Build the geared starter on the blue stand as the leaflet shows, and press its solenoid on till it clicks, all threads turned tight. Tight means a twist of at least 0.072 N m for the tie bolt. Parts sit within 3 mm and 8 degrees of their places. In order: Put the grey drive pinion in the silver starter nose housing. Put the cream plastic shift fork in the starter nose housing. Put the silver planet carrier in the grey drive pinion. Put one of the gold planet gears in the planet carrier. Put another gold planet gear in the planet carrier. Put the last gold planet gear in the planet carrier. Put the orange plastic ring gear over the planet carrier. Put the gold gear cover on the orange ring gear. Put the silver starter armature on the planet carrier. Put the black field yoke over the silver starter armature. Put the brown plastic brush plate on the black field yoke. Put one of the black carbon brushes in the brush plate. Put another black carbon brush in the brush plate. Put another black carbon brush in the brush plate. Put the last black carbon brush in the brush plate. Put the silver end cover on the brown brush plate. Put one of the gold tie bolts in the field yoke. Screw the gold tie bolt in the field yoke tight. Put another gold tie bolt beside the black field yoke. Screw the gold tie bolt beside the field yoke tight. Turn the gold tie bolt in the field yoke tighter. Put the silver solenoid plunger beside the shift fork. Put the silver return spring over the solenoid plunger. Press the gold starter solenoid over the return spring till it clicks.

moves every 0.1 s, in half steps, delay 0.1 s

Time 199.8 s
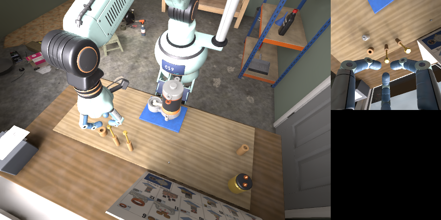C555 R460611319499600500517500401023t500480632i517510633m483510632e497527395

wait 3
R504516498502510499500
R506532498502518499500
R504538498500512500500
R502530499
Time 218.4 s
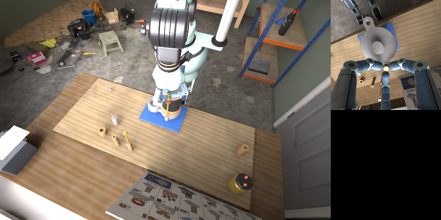C555 R510606343505599511542508409017t500484632i514508633m485508632e517505413

R500500500494394490500
R500500500495394489500
R500500500495394489500
R499500498495394489500
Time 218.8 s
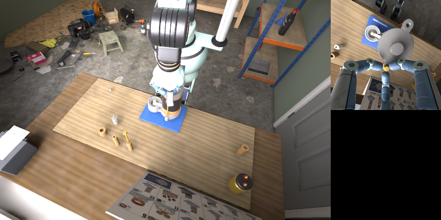C555 R510606343504599511594500466017t500484632i514508633m485508632e518505414

R500500500495394489500
R500500500495394489500
R500500500495402489500
R500500500497438493500
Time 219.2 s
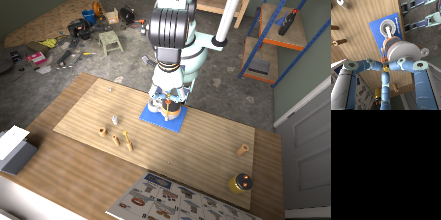C555 R510606343504599511593492535017t500484632i514508633m485508632e517505413

R500500500499478498500
hold
hold
R500500500499494498500t500505500i495497499m504498500
